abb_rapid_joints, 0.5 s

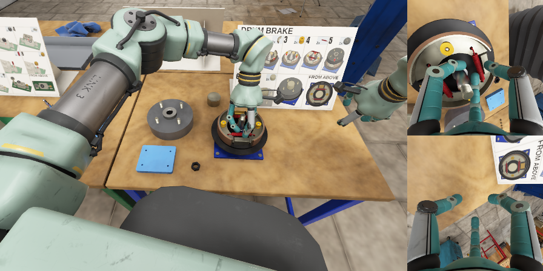R joints 108 56 -111 111 -131 84 -104, 552 -326 165, 41 -9 -91, 66 -65 36, 56, tips 0 -36 146, 31 18 147, -31 18 147. L joints 95 4 -110 67 -87 99 -129, 482 -24 95, -37 -6 -93, -84 -41 36, 29, tips 0 27 147, 24 -14 147, -10 -6 147. Torso joints 399. Base. Head 13 54. Camera 98 14 564, 57 13 -81, 22 -97 0
T_ROB_R: MoveAbsJ [108.1,56.1,-111.3,111.2,-131.0,84.4,-103.6], vmax, fine, tool0;
T_ROB_R: g_MoveTo 55.6;
T_ROB_R: Set_thumb [0.0,-35.7,146.5];
T_ROB_R: Set_index [30.9,18.1,146.6];
T_ROB_R: Set_middle [-30.9,18.0,146.7];
T_ROB_L: MoveAbsJ [95.3,3.9,-110.0,67.3,-86.7,98.6,-129.2], vmax, fine, tool0;
T_ROB_L: g_MoveTo 28.7;
T_ROB_L: Set_thumb [0.0,27.2,146.8];
T_ROB_L: Set_index [23.9,-14.1,146.7];
T_ROB_L: Set_middle [-10.4,-6.2,146.8];
Set_torso [398.7];
Set_base [0.0,0.0,0.0];
Set_head [12.9,53.8];

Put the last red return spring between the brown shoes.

T_ROB_R: g_MoveTo 55.2;
T_ROB_R: Set_thumb [0.0,-35.8,146.4];
T_ROB_R: Set_index [31.0,18.3,146.6];
T_ROB_R: Set_middle [-31.0,18.2,146.7];
T_ROB_L: MoveAbsJ [95.3,4.6,-109.8,69.3,-88.0,96.8,-140.7], vmax, fine, tool0;
T_ROB_L: g_MoveTo 38.3;
T_ROB_L: Set_thumb [0.0,27.6,146.0];
T_ROB_L: Set_index [23.8,-14.0,146.7];
T_ROB_L: Set_middle [-23.4,-13.2,146.8];
